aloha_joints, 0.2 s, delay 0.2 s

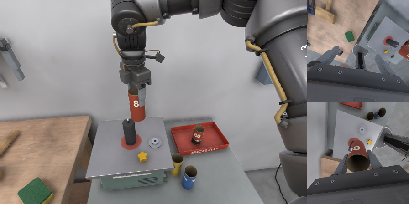R joints 130 12 -120 90 -71 39 -121, 546 -137 447, 0 0 -100, -97 -25 0, 54. L joints 142 6 -140 67 -81 63 132, 568 212 582, 0 0 -100, 0 -100 0, 110. Torso joints 931. Base. Camera 131 -32 754, 74 -30 -61, -37 -93 0
[2.487, 0.100, -2.438, 1.171, -1.411, 1.092, 2.302, 1.00, 2.263, 0.213, -2.086, 1.568, -1.235, 0.673, -2.106, 0.49, 0.931, 0.000, 0.000, 0.000]

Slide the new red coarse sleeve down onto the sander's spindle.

[2.488, 0.097, -2.436, 1.170, -1.412, 1.093, 2.304, 1.00, 2.203, 0.105, -2.124, 1.427, -1.195, 0.682, -2.224, 0.48, 0.931, 0.000, 0.000, 0.000]
